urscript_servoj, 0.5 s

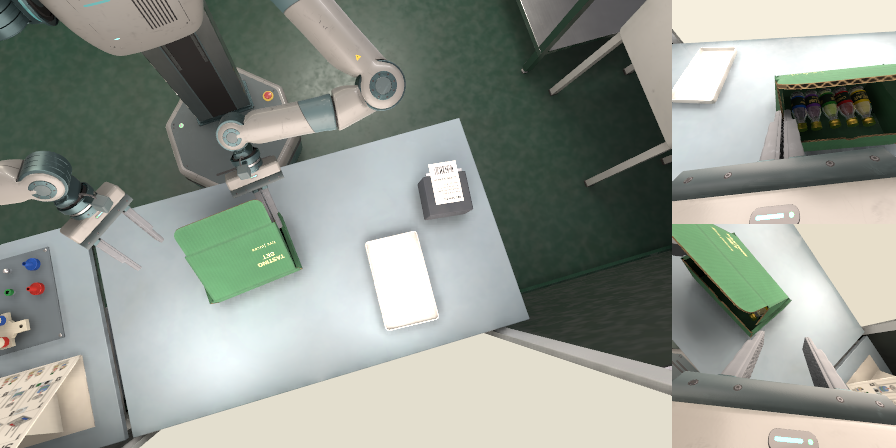R joints 104 48 -108 133 -121 68 50, 580 -178 230, 52 15 -84, 62 -74 25, 66. L joints 68 32 -96 130 -164 97 101, 598 109 112, 75 2 -66, 6 -100 4, 2. Torso joints 735. Base. Camera 798 202 1132, -14 5 -99, 34 94 0
servoj([1.8218, 0.8420, -1.8872, 2.3296, -2.1115, 1.1911, 0.8683]) # right
rq_move(123) # right
servoj([1.1888, 0.5621, -1.6707, 2.2615, -2.8598, 1.6915, 1.7544]) # left
rq_move(251) # left
set_torso([0.735])
set_base([0.000, 0.000, 0.0000])

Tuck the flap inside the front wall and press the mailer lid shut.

servoj([2.0074, 0.6283, -1.8769, 2.0526, -1.5845, 1.2270, 0.1204]) # right
rq_move(107) # right
servoj([1.1893, 0.5656, -1.6675, 2.2628, -2.8557, 1.6873, 1.7561]) # left
rq_move(255) # left
set_torso([0.734])
set_base([0.000, 0.000, -0.0002])
